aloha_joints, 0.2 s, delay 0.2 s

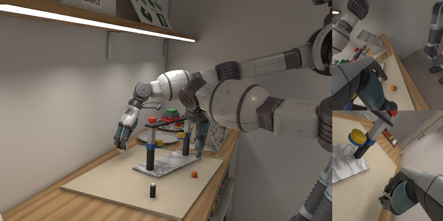R joints 85 -5 -87 32 106 -46 -70, 880 217 904, 26 0 -97, 3 100 1, 8, tips 21 46 153, 34 74 154, 9 73 155. L joints 28 67 -22 112 99 -74 -62, 503 349 969, 1 0 -100, -7 100 0, 46, tips 22 -13 153, 22 -103 155, 9 -54 92. Torso joints 545. Base. Camera 303 1468 1327, 28 -94 -19, -95 -30 5
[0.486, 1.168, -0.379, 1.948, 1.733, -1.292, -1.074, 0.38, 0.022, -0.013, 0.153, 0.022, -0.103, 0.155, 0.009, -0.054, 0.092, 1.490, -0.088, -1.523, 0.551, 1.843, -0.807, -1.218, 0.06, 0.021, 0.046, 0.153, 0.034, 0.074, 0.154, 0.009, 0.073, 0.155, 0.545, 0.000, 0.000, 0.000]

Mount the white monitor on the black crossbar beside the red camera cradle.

[0.485, 1.169, -0.379, 1.950, 1.732, -1.291, -1.072, 0.38, 0.022, -0.012, 0.153, 0.022, -0.104, 0.155, 0.009, -0.054, 0.092, 1.512, -0.050, -1.546, 0.641, 1.808, -0.788, -1.113, 0.00, 0.022, 0.055, 0.151, 0.033, 0.069, 0.153, 0.009, 0.069, 0.153, 0.545, 0.000, 0.000, 0.000]
